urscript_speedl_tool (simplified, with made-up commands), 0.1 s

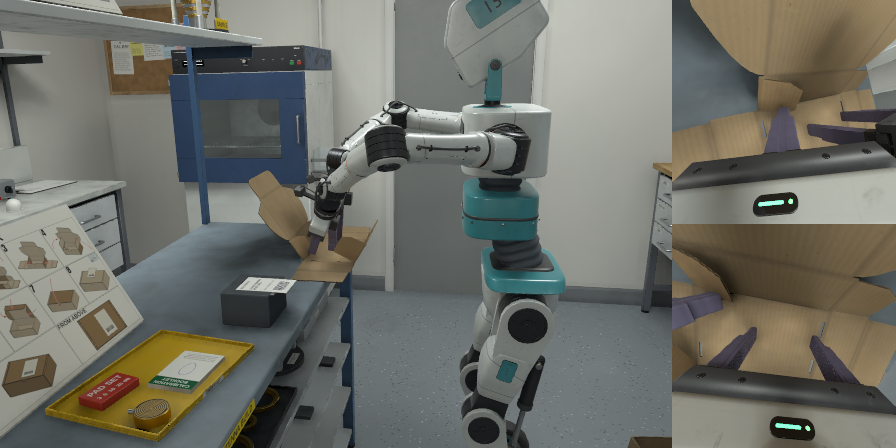R -15 505 1648, -7 100 1, 17 0 99, 100. L -80 493 1540, -25 80 54, 27 -48 84, 0. Base. Camera 1400, -1 26 96, 100 3 0

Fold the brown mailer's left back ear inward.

right: speedl(in_tool([0.000, 0.000, 0.000, 0.00, 0.00, 0.00]), a=5)
right: rq_move(56)
left: speedl(in_tool([-0.016, -0.005, -0.069, -0.04, 0.01, 0.00]), a=5)
left: rq_move(255)
set_base([0.000, 0.000, 0.00])
